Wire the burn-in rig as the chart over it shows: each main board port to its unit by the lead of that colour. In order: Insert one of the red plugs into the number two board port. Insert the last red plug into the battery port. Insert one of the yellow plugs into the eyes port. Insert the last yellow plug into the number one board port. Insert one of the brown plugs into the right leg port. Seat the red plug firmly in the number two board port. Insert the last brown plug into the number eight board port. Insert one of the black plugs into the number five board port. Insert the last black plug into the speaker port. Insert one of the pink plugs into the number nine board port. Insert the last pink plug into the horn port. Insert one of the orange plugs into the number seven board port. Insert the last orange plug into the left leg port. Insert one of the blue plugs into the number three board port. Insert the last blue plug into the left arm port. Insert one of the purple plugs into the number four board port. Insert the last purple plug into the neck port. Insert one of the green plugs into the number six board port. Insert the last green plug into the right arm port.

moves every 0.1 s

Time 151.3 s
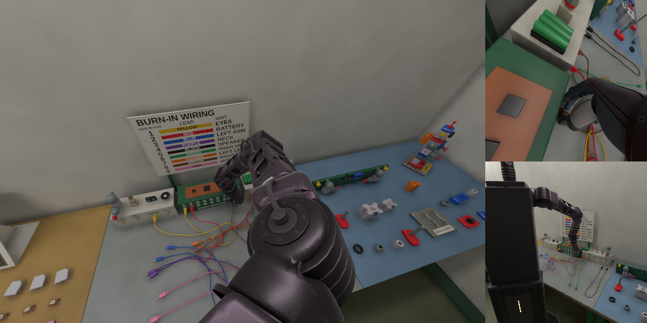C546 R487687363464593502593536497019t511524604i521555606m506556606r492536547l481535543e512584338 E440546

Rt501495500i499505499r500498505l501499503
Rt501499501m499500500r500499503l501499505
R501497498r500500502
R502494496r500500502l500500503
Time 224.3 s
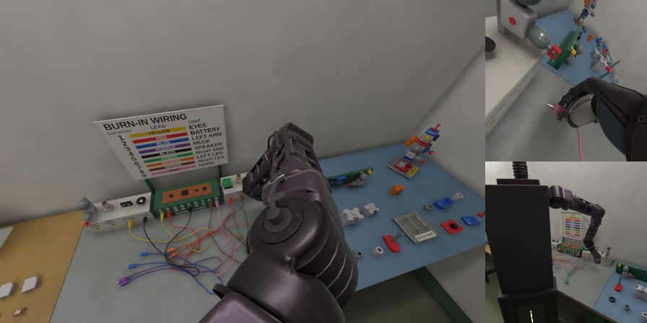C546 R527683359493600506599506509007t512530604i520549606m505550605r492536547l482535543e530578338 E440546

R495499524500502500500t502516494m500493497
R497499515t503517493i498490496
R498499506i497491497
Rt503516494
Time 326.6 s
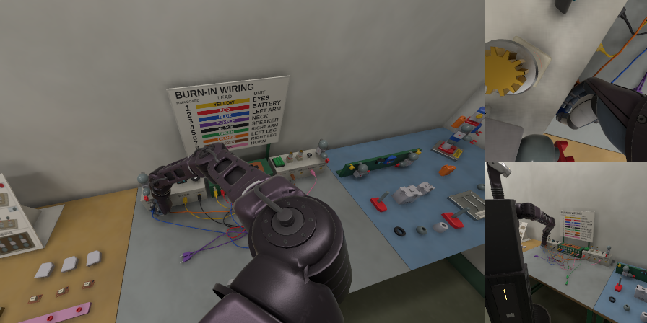C546 R409667342421559486561579488006t513528604i521546605m505548605r491536547l482535542e482586330 E440546

R502500496
R504500492
R504499488
R504493487
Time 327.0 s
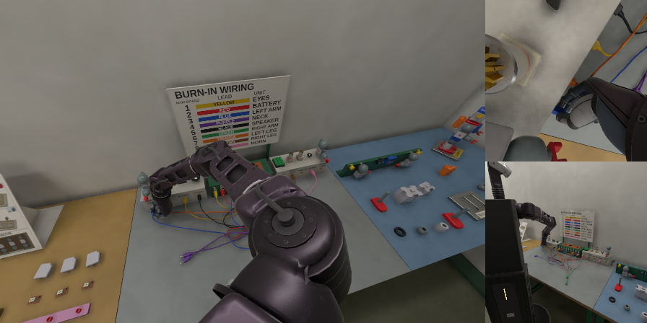C546 R410667339420559486560579489006t513528604i521546605m505548605r491536547l482535542e484585331 E440546

R502487488
R502489493
hold
hold
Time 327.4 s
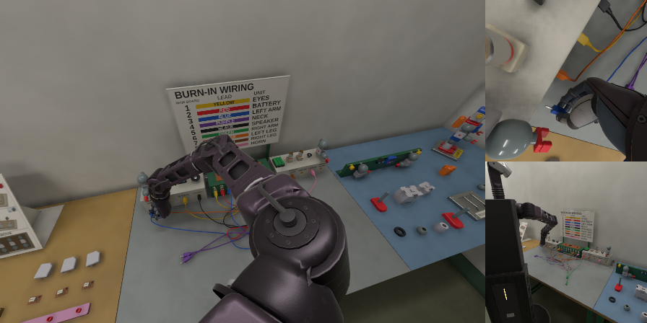C546 R411664336420559486560579489006t513528604i521546605m505548605r491536547l482535542e486583333 E440546

hold
R499504502498499499500
R498508504496499499500
R498510504495499499500
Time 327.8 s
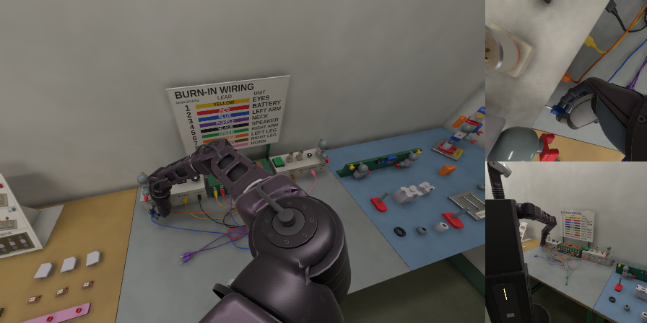C546 R410666337421559483561578487006t513528604i521546605m505548605r491536547l482535542e484584331 E440546

R498507503496499500500
R499504503
R499501504
R499500504
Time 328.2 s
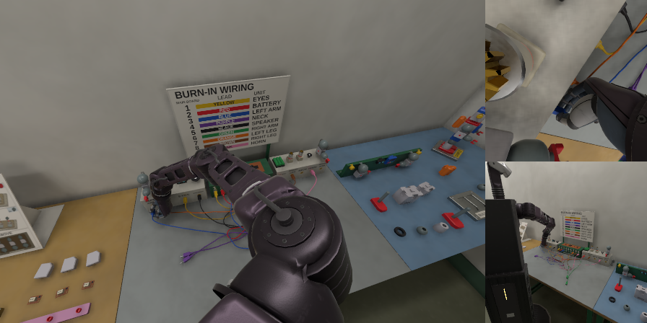C546 R410668339421559481561578485006t513528604i521546605m505548605r491536547l482535542e482587329 E440546

R499499504t502518494i497491497m499493497
R499499504
R499499504
R499499504
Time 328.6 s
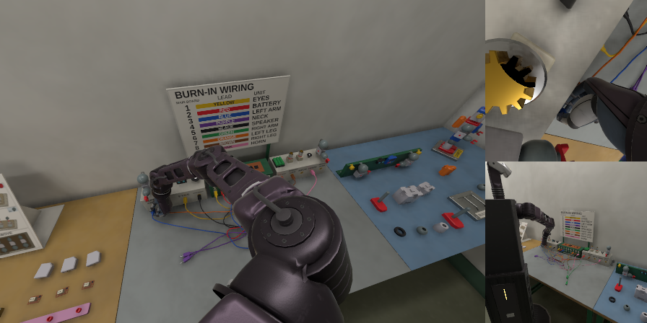C546 R409668340421559481561578485006t512529604i520547606m504548605r491536547l482535542e481588328 E440546

R498499504
R498499504
hold
hold
R500500500
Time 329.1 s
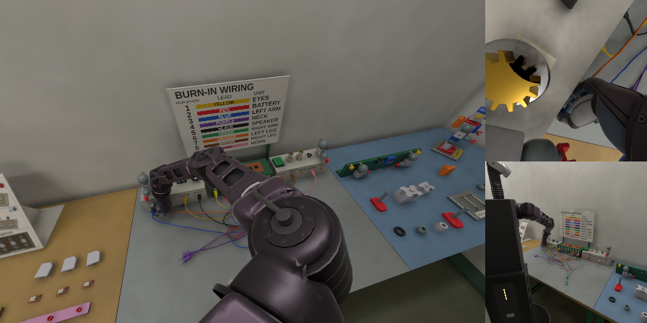C546 R409668341421559481561577485006t511530604i520547606m504548605r491536547l482535542e480588328 E440546

R502500496
R503500492
R503499488t503514495m501493497
R503493487i498490496
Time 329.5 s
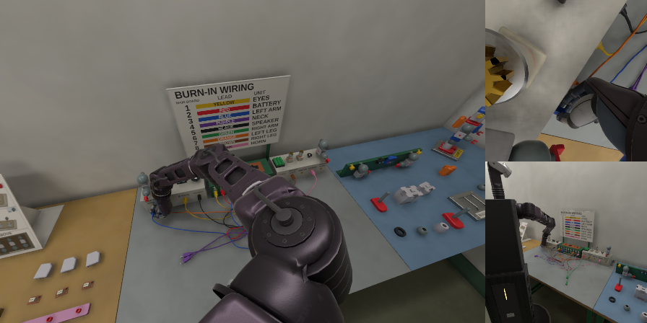C546 R410668339421559481561578485006t512529604i520547606m504548605r491536547l482535542e483587329 E440546

R503488489t502515495
R502489493t502516494
Rt502512496i499492497m499495497
hold
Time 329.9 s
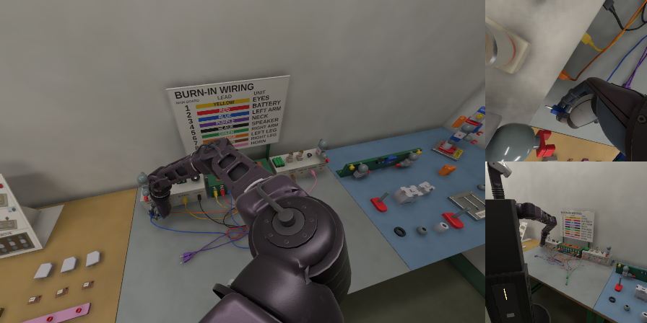C546 R411665336421559482561578485006t512529604i520547606m506548605r491536547l482535542e485584332 E440546

Rt502513496
hold
R500501500502501500500
R500503503505504500500
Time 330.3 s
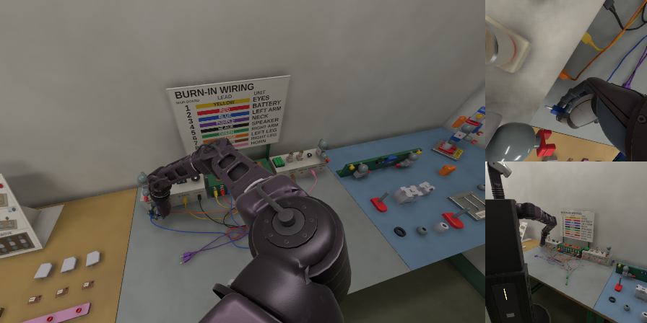C546 R411665336421559482561578485006t512528605i521547606m505548605r491536547l482535542e485584332 E440546

R499505505507506501500
R499505504507506501500
R500503504505504500500
R499501504
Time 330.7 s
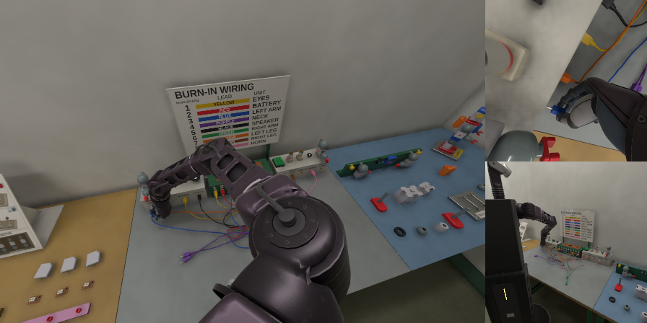C546 R410667338420559493560579488006t512528605i521547606m505548604r491536547l482535542e484584332 E440546

R499500504t502514495m500495498
R499500504
R500499504t503515495i497492497
R499499504
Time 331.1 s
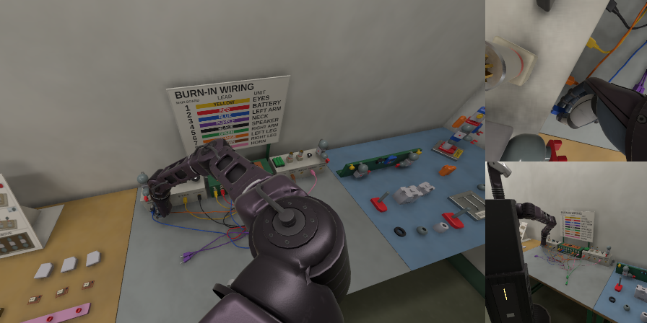C546 R410667340420560493560579488006t512529604i521547606m505548605r491536547l482535542e484584331 E440546

R498499505t504516494i498491496m499493497
R498499506t504517494i498490496
Rt505517493m500492496
R498498505i497489496m500491496
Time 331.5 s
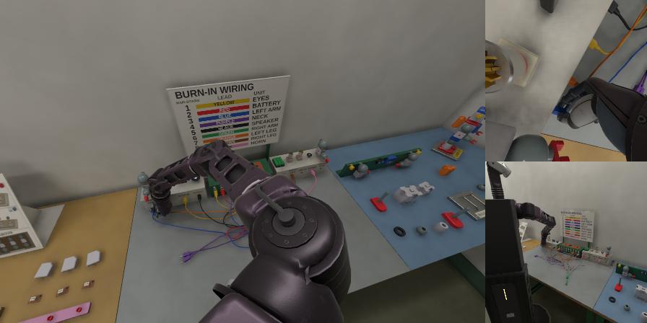C546 R409667341420560492560579488006t511530604i520547606m504549605r491536547l482535542e483585331 E440546

hold
R498498505501501501500
hold
hold
